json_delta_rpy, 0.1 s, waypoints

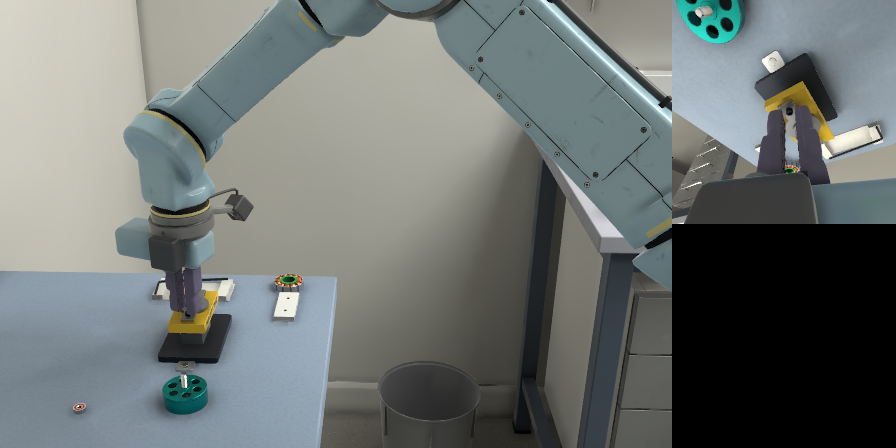R 574 -282 71, 0 0 -100, 95 -33 0, 10. Base. Camera 360 487 502, 6 -92 -40, -100 -6 -1

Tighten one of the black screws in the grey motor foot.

{"arm": {"position": {"x": -1.3, "y": -3.3, "z": -2.0}, "rotation": {"roll": 0.0, "pitch": 0.0, "yaw": 28.0}}, "base": {"forward": -0.4, "left": 0.0, "turn_left": 0.0}}
